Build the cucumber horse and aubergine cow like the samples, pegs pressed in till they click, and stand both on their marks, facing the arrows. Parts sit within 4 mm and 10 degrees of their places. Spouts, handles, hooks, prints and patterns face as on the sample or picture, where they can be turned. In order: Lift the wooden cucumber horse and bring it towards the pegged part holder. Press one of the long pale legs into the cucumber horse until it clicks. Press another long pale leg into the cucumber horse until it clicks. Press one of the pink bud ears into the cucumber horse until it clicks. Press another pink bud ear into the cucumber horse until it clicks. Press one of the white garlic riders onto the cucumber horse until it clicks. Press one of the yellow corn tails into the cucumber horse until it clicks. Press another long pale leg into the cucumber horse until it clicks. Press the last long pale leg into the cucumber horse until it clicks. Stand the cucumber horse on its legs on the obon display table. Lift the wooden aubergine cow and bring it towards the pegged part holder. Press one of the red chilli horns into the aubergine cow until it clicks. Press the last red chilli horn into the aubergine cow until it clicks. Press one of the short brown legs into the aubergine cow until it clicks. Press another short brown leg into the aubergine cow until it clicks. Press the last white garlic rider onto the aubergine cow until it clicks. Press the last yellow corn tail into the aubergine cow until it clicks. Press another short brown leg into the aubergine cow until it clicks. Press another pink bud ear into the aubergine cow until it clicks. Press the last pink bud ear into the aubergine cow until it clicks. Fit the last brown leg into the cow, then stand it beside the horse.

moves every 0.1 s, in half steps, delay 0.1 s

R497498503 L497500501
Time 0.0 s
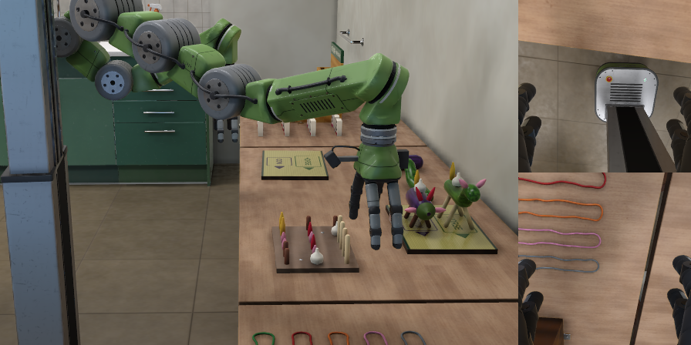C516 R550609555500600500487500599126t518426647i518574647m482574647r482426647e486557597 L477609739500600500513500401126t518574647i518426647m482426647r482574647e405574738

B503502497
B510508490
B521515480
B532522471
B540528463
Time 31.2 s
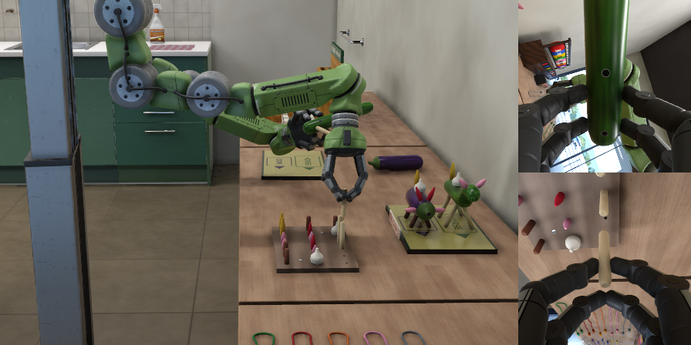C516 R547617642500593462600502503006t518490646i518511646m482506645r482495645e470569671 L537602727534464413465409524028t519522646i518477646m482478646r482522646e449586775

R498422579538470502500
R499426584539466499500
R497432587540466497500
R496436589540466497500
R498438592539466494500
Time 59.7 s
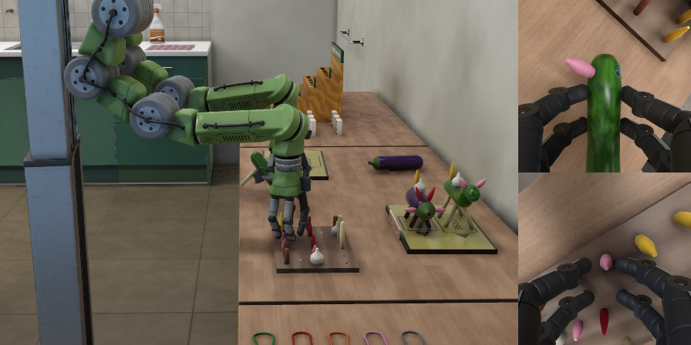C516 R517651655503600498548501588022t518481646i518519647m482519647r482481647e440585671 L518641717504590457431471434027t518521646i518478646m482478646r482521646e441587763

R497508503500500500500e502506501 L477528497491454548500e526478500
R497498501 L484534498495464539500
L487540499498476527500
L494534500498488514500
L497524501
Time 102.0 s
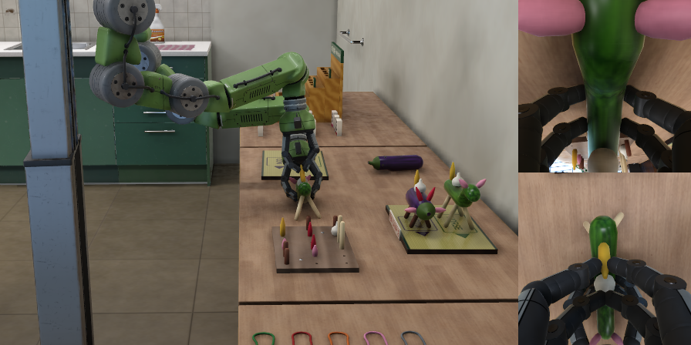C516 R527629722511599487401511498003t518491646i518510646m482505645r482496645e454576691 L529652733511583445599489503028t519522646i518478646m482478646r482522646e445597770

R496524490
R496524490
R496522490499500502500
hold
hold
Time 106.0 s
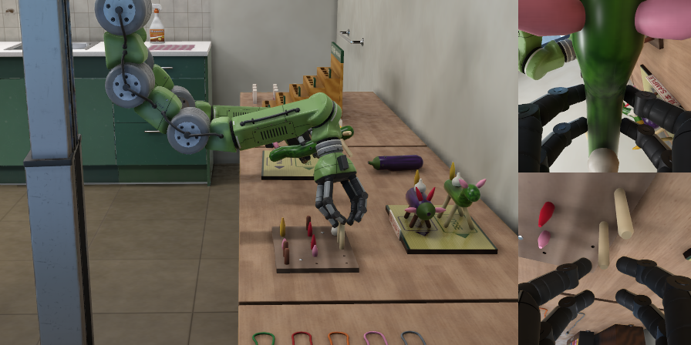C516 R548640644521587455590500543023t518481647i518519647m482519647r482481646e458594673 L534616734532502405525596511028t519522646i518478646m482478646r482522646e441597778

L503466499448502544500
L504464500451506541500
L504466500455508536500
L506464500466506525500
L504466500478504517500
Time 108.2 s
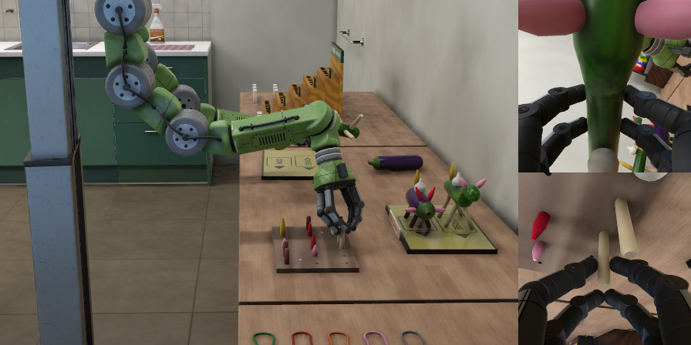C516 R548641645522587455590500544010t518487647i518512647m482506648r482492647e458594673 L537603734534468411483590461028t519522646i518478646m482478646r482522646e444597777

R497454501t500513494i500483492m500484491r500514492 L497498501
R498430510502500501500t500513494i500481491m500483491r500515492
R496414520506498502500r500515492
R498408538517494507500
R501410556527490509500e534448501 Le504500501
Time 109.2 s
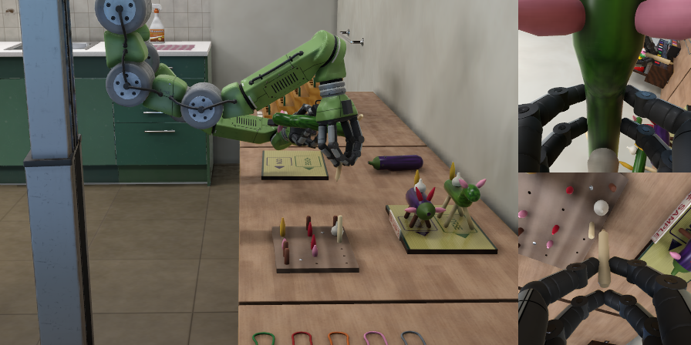C516 R549605667517598488583492555006t518489647i518511647m482504646r482494646e469574674 L537603734534468411483590461028t519522646i518478646m482478646r482522646e444597777

R499436588537484509500e518430503 Le502502501
R498440592538484507500
R498446592538484507500
R497452594536484506500
R493460597536486506500
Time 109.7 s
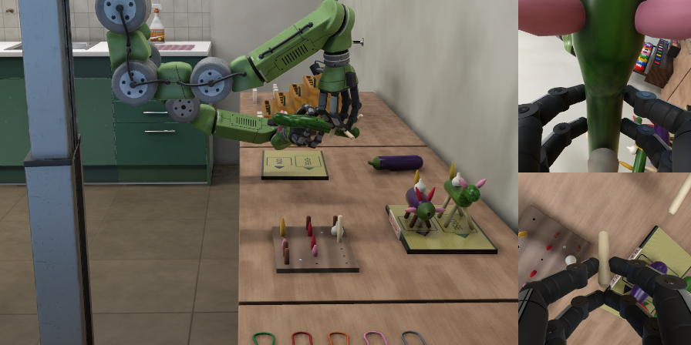C516 R549589691509597522576479562006t518489646i518511647m482504646r482494646e474562675 L537603734534468411483590461028t519522646i518478646m482478646r482522646e444597777

R492476596529488503500
R487496590521492502500
R486512568513496501500
R486520540
R489514517
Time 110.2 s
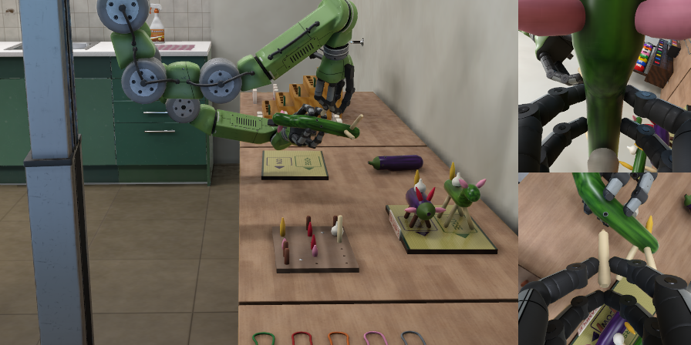C516 R546587713504591541572469562006t518489646i518511647m482504646r482494646e476567680 L537603734534468411483590461028t519522646i518478646m482478646r482522646e444597777

R494506504
hold
hold
R494502504499500497500
R489506511499502497500
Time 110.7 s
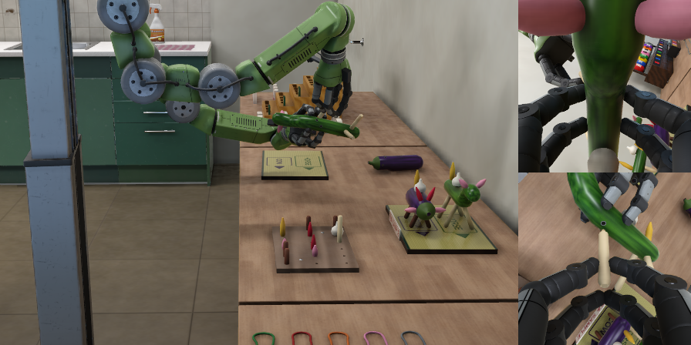C516 R546589714505591541572468562006t518489646i518511647m482504646r482494646e475568680 L537603734534468411483590461028t519522646i518478646m482478646r482522646e444597777

R488508513
R491506511
R494506510
R494506509
R496504505
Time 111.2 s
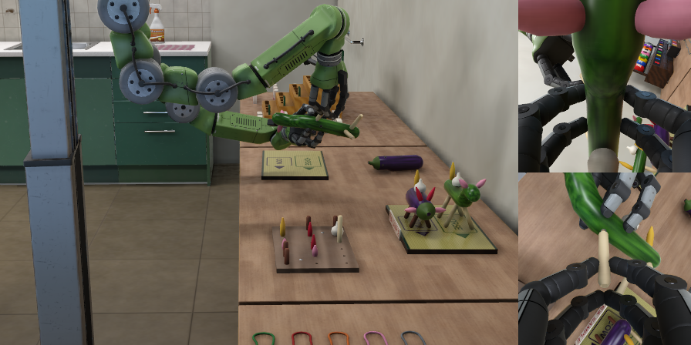C516 R544591718506591541572468562006t518489646i518511647m482504646r482494646e473571682 L537603734534468411483590461028t519522646i518478646m482478646r482522646e444597777

hold
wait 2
Rt500518491i499473486m500476486r500523487
R496500500t500523488i499466480m500469480r500530481
R494506504t500524487i499466479m500469479
R493510508i499466479
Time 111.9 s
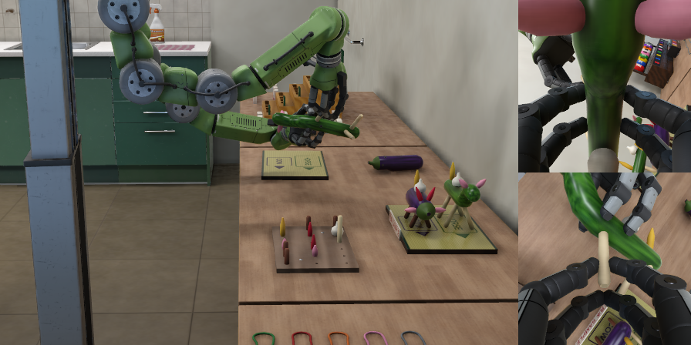C516 R544592718506591541572468562005t518490646i518510647m482504646r482494646e473572682 L537603734534468411483590461028t519522646i518478646m482478646r482522646e444597777

R491512511i499466479
R491514511498500499500
hold
Lt499478491i501532486m501530487r501467484
R493508506 Li501531486m501530487r501467484
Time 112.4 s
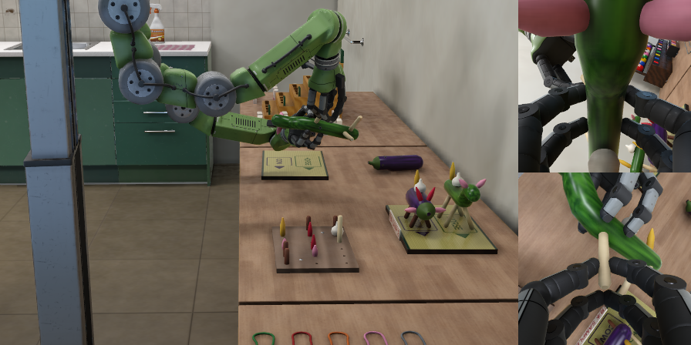C516 R543593719507591540572468562004t518490646i518510647m482503646r482494646e472573682 L536604735534469411482590461028t519523645i518478645m482478645r482522646e443598777

hold
R494506504t500518491i499474486m500476485r500524486
R496500499t500506497i500490496m500491496r500509496
R498494495t500499500i500500501m500501500r500499500
R498494495t500499500i500501500m500501500r500499500
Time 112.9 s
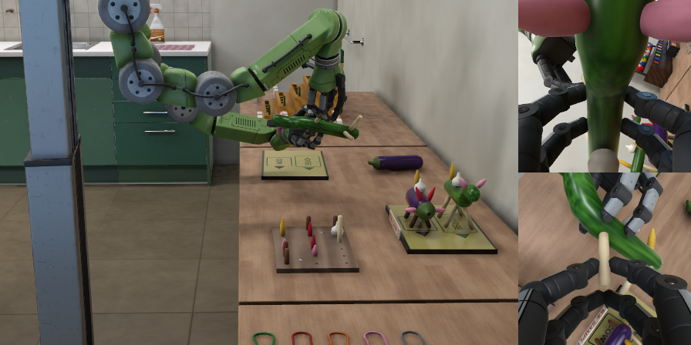C516 R543592719506591540572468562007t518489646i518511647m482505646r482493646e473572682 L536604734534469411482590461028t518523646i518478645m482478645r482522646e443597777

R498498499t500499500i500501500m500501500r500499500
Rt500498499i500502499m500502499r500498499
R498498499t500494500i500505500m500507500r500494500
R503488488t500492500i500508499m500512500r500491500
R507478473t500495501i500505500r500492501
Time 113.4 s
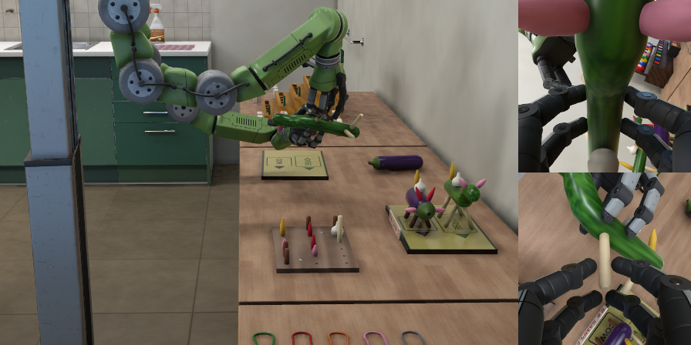C516 R544592718506591540572468562019t518482646i518517647m482512646r482487646e473572682 L537603734534468411483590461028t518523646i518478646m482478646r482522646e444597777

R513472451497502501500e512462481 Le504500501
R516476429493506501500t500501500m500503500e510452476 L498498499499502502500e504502501
R512500416483514506500r500498500e499456480 L498498499496504509500e506498500
R505532412470524510500e491468490 L498498499492508520500e504498500
R500550414461532510500r500499500e490486498 L498498499488514536500e504500500
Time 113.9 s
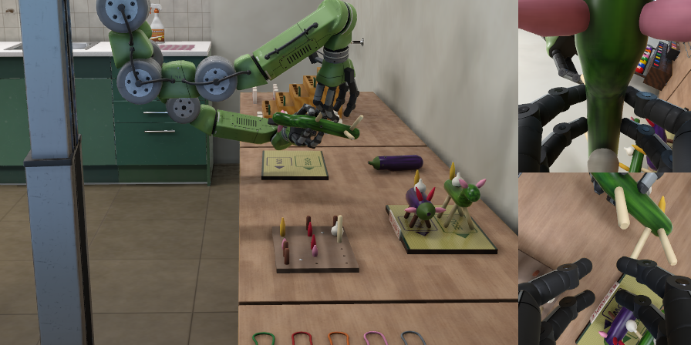C516 R548591699506596528579478558022t518481646i518520647m482518646r482481646e473562677 L537603734533468411475588459028t518523646i518478646m482478646r482522646e444597777

R499556418458534507500 L498498499482518551500
R497560421457534504500 L497498501479520558500
R497564423455534504500 L497498501478522560500
R496568425454536501500 L498498499478524560500
R496570425456534497500 L500498500477524562500
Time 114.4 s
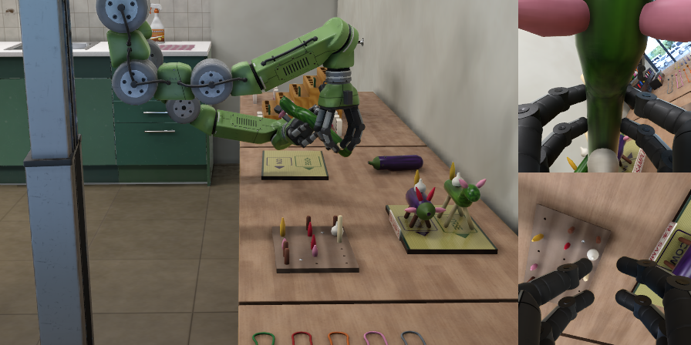C516 R547607677503599489594500534022t518481646i518520647m482518646r482481646e471567678 L537603734533468411429554455028t518523645i518478646m482478646r482522646e444597777

R495574427457534494500 L500498500477522562500
R496576429456534491500 L498498499477522562500
R495578433459530490500 L496498499477522562500
R496580440465524490500 L498498499477522562500
R495582459477516493500 L500498500477524562500
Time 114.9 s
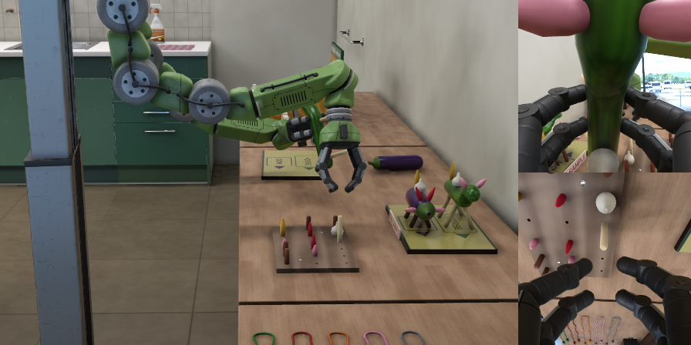C516 R547628658501589454600502506022t518481646i518520647m482518646r482481646e469579678 L537603734533468411406496467028t518523645i518478646m482478646r482522646e445597777

R498578478489506496500 L500498500478524560500
R499560493 L498498499477522562500
R498540499499500497500 L498498499477522562500
R497518501 L497498501477524562500
L497496501477524562500
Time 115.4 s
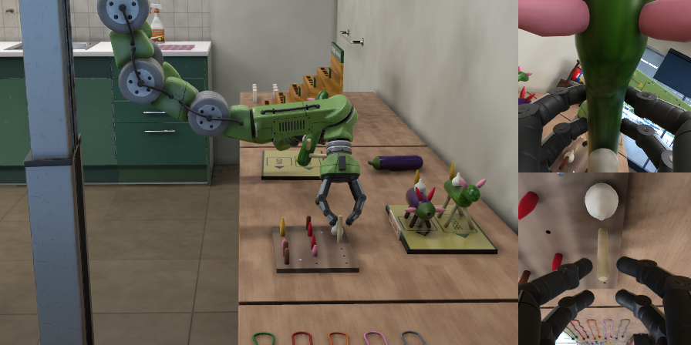C516 R547642655501586450600500503022t518481646i518520647m482518646r482481646e469584678 L538603734532468411420441493028t518523645i518478646m482478646r482522646e446596778

L498498499479524563500
L498498499480522561500
L498498499481522559500
L498498499481522557500
L498498499485516543500
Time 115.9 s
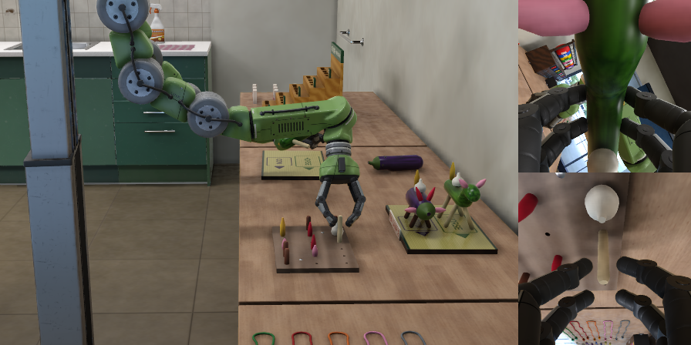C516 R547642655501587450600500503022t518481646i518520647m482518646r482481646e469585678 L538603734531468410464409520028t518523645i518478646m482478646r482522646e447595778

L497498501490510530500
L497498501493506517500
hold
L498498499500500500500
hold
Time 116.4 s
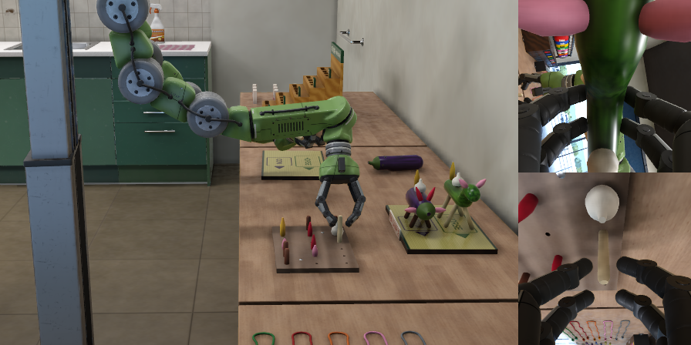C516 R547642655501587450600500503022t518481646i518520647m482518646r482481646e469585678 L538603734531468411479406527028t518523645i518478646m482478646r482522646e447595778

Rt500502500i500497500m500498500r500502500
R496502500t500505500i500494500m500496500r500505500
R496504500
Rt500505500i500494500m500496500r500505500
Rt500505500i500494500m500496500r500505500
Rt500505500i500494500m500496500r500505500
